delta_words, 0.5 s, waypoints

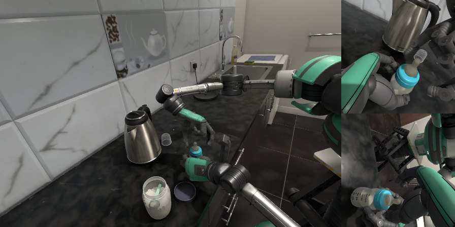R 57 408 508, 1 87 -49, 100 -1 1, 64, tips 15 8 125, 24 87 125, 6 86 126, -10 40 66, -21 39 59. L 45 476 499, 9 53 84, 99 -1 -11, 45, tips 16 -15 124, 24 -76 125, 6 -74 126, -10 -43 56, -22 -42 51. Camera 1390, -5 47 88, 99 11 0

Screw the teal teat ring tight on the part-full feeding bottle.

R left 4 down 3 near 5 tipaway 21 ccw 25 tipleft 6t500501500i500501500m500500500r500500500l499500500 L right 0 close 15t500483498i499508499m500508498r500501500l501500501
